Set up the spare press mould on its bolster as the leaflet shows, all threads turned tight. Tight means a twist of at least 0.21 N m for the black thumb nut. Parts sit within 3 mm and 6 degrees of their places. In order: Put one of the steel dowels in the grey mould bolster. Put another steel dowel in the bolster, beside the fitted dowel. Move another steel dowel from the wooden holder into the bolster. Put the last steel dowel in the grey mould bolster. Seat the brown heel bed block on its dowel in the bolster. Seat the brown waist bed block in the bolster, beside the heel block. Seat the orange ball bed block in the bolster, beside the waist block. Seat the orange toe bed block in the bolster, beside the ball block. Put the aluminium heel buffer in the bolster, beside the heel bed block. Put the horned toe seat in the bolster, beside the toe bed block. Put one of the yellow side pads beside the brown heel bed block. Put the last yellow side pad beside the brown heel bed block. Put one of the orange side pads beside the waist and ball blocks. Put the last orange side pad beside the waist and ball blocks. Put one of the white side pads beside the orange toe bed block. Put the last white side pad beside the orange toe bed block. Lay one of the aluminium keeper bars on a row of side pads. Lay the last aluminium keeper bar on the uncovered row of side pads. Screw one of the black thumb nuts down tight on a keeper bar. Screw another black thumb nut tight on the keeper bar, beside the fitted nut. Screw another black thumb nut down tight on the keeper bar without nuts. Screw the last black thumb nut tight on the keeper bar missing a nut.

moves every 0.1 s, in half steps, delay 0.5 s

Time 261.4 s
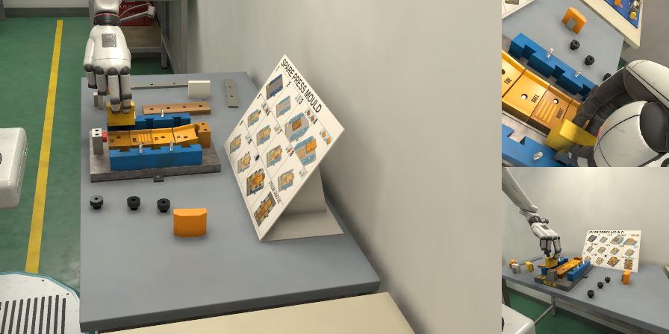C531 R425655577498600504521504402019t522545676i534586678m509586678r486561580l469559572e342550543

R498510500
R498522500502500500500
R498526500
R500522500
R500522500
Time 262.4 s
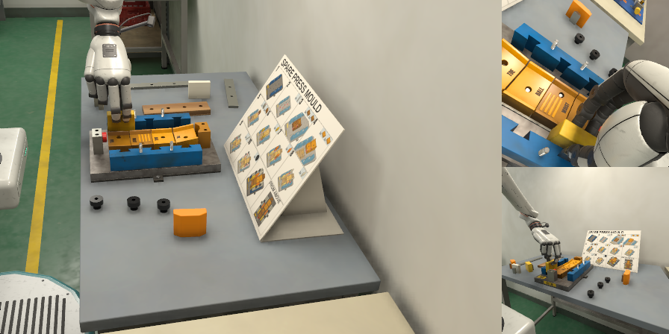C531 R425662577498600504521505402019t521545676i534586678m509586677r486561580l469559572e345550546

Rt502513496i499494498m500495498
Rt499500500i500499500m500499500
Rt500499500i500501500m500501500
Rt500499500i500502500m500502500
Rt500499500i500502500m500502500
R500500498t500498500i500503500m500503500
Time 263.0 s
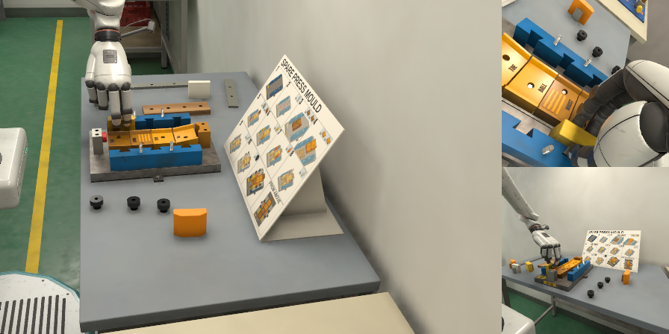C531 R425665577498600504522504402019t522545676i534586678m509586677r486561580l469559572e346550546

Rt500493500i500508500m500507500r500500504l501498504
Rt500494500r500498505l500498504
Rt500497500r500497509l501498508
Rr500498507
R498488500r500500505l500500504
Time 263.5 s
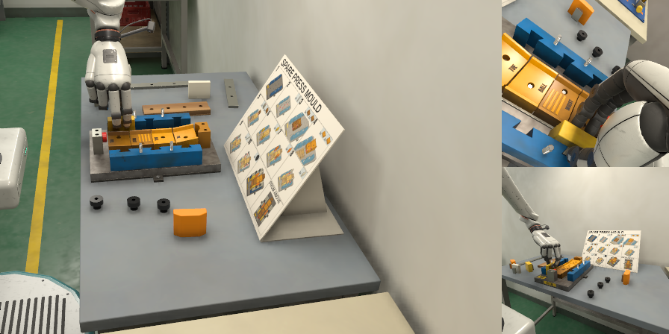C531 R425665577498600504522505402025t521542677i534588678m509589678r486561580l469559572e346550546

R500468500r500500503l500500502
R497456516500488500500r500500503l500500502
R489458545498468500500
R481470573496450498500r500499502l501499502
R476486595496438498500
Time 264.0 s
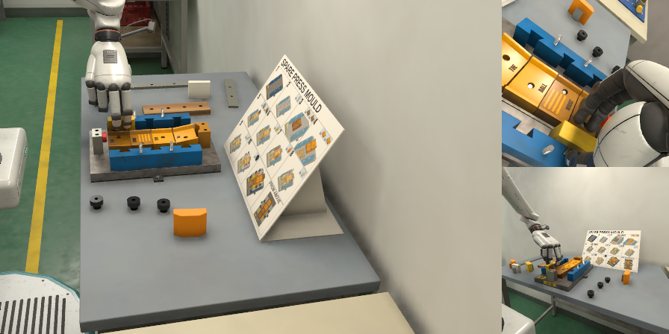C531 R424664577498600504522505402038t521537677i534596678m509596678r486558590l469556581e345550546

R473496607498430498500
R473500607498428498500
R473500605500428498500
R473500607502428498500
R474508599504432498500
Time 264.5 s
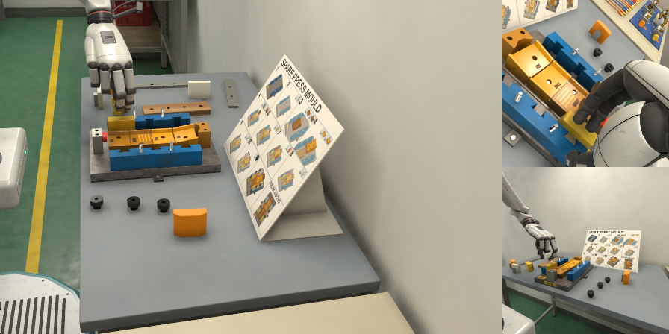C531 R422655589498600502548502412038t521537677i534596678m509596678r486557594l470556584e341550543

R474522589504438496500
R482534565504454498500
R490544533504476500500
R496536508504492500500
R498516498
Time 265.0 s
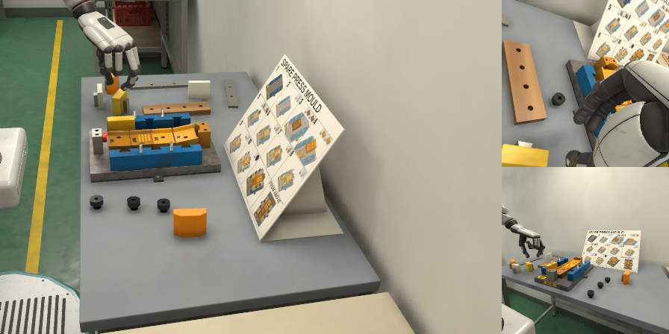C531 R414656621501600497595498468038t521537677i534596678m509596678r486557594l470555585e340550544

R500502498504500500500
hold
hold
hold
hold
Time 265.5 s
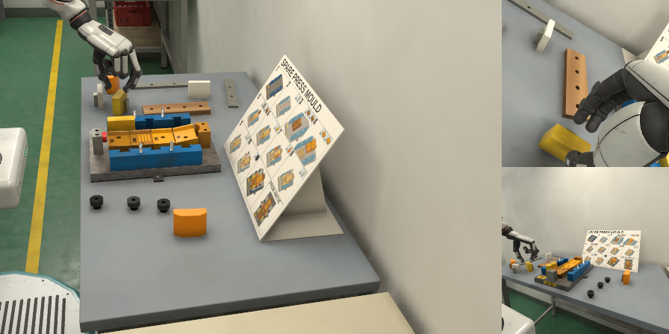C531 R412664630503600498599497489038t521537677i534596678m509596678r486557594l470555585e341550548

R502500496
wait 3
R502512498
R504526498
R504530496
R502528496
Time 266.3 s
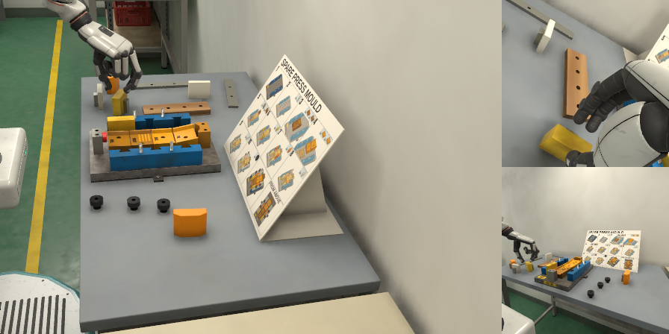C531 R412665630503600499599497489038t521537677i534596678m509596678r486557594l470555585e341550548

R500516496
hold
hold
Rt500504500i499497500m500497500
Rt500506500i499495500m500495500
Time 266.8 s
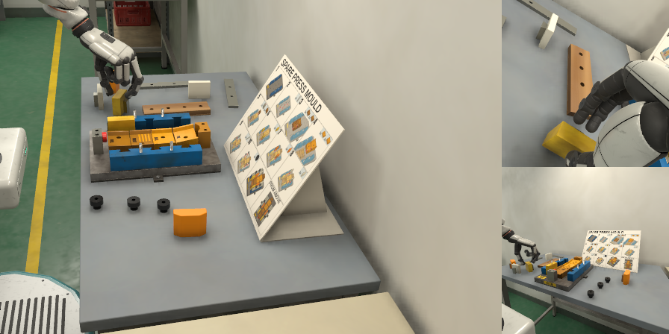C531 R413670630502600499599497489038t521537677i534596678m509596678r486557594l470555585e342551550

Rt500506500i500495500m500495500
Rt500505500i500495500m500495500
Rt500505500i500495500m500495500
Rt500500499i500495500m500495500
Rt500499500i500498500m500499500
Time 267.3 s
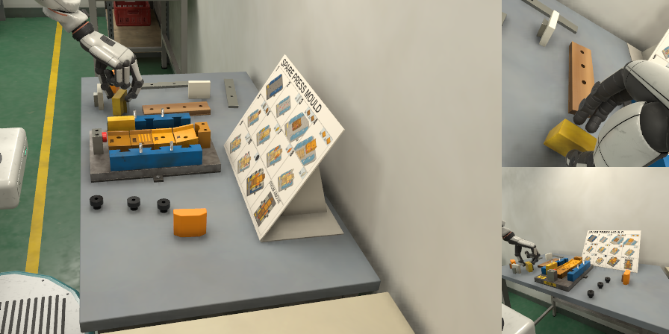C531 R413671630503600499599497489034t521539677i534594678m509594678r486557594l470555585e343551551

Rt501511497i499496498m500496498r500501498l500500499
Rt502522494i499493497m499493496r500500496l501500496
Rt503528491i498490496m499489495r500500496
R500494498t502525492i498489496r500500496l501501496
R500474498r500500496l501501496
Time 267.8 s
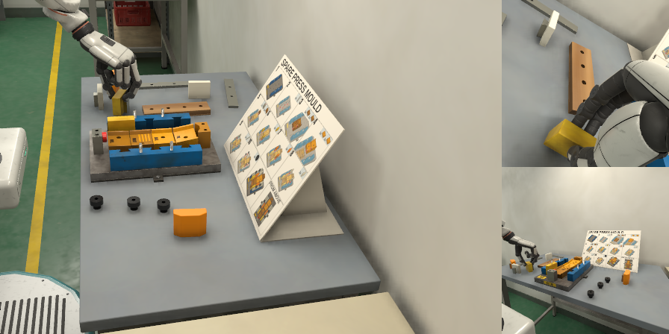C531 R413671630503600499599497489023t521543677i534587678m509587678r486557594l470555585e343551551

R500448498r500501496
R502414496r500501496l500501497
R505392486500506500500r500501496l500501497
R513394451500522498500
R520420413498536498500r499501497l500501497
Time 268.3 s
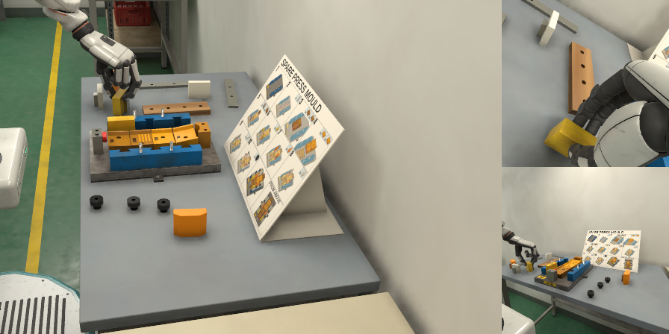C531 R413671630503600499599497489019t521546676i533587677m509587678r486557589l470556580e343551551

R527456387498548500500
R532484372498556500500r499502498l500501498
R533500366496558498500
R531500364494560498500
R533498366494560498500r500502499l500501500
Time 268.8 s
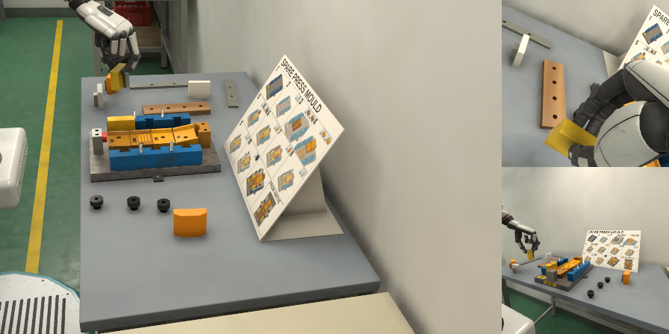C531 R415647623504600499598496478019t521546676i533587677m509587678r486558583l470558575e337550539

R533500366494558500500
R533500366494558500500
R531502366492558497500
R530518376492554497500
R525534395492546499500
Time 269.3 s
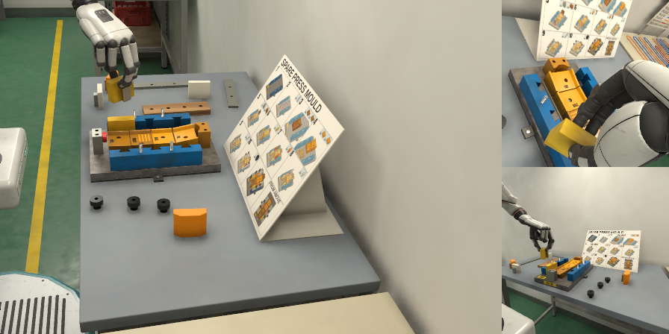C531 R423644588503600498574496432019t521546676i533587677m509587678r486560580l469559572e332550532

R514546435494530500500
R504548472
R499532492
hold
hold
